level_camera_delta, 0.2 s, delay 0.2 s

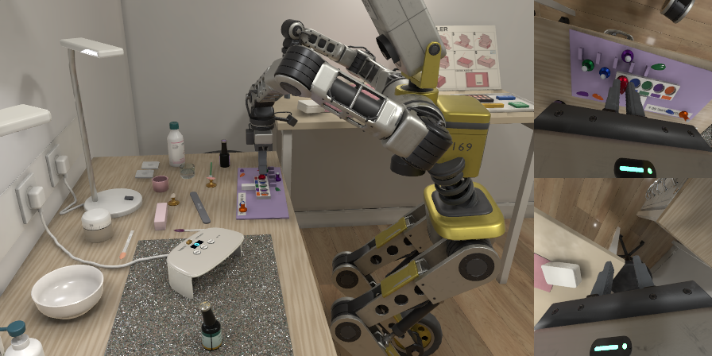R 82 395 1553, 0 100 0, -62 0 -78, 35. L -13 518 1197, 0 100 0, 8 0 -100, 12. Base. Camera 1314, 0 42 91, 100 0 0

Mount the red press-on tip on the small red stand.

R500500500500500500500 L500507501500500500498 B500500500
